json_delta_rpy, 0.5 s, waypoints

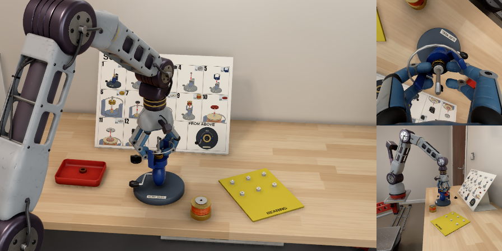R 780 -245 111, 1 1 -100, -52 85 0, 25, tips 18 -20 131, 18 20 131, -18 20 131, -18 -20 131. Camera -517 -414 952, 87 5 -50, 7 -100 1

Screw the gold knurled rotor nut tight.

{"arm": {"position": {"x": -2.5, "y": 2.9, "z": 0.4}, "rotation": {"roll": -0.2, "pitch": 0.0, "yaw": 14.2}, "grip": 0.04, "thumb": {"thumb_x": 0.0, "thumb_y": 6.5, "thumb_z": -3.4}, "index": {"index_x": 0.0, "index_y": -12.3, "index_z": -5.0}, "middle": {"middle_x": 0.0, "middle_y": -11.7, "middle_z": -5.2}, "ring": {"ring_x": 0.0, "ring_y": 12.6, "ring_z": -5.2}}}
